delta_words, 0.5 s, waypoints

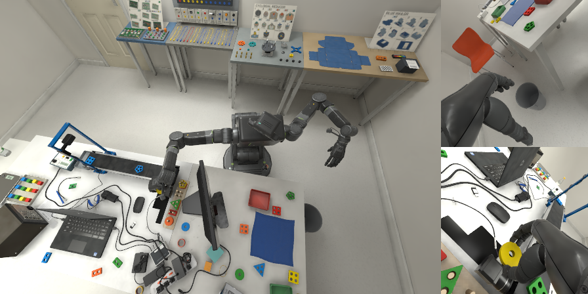R -416 1037 257, 0 100 0, -100 0 -5, 45, tips 14 15 124, 24 75 126, 6 75 125, -10 43 56, -22 42 51. L 709 1089 482, 0 100 0, 39 0 92, 96, tips 15 12 123, 21 -106 124, 4 -106 125, -13 -107 122, -28 -104 102. Base. Camera 1163, -3 88 47, 100 3 0

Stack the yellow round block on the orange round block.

R right 2 up 3 away 2 tipaway 0 close 15t501517497i499491499m500491498r500500500l500500500 L right 2 down 1 away 2 tipaway 0 B514485503
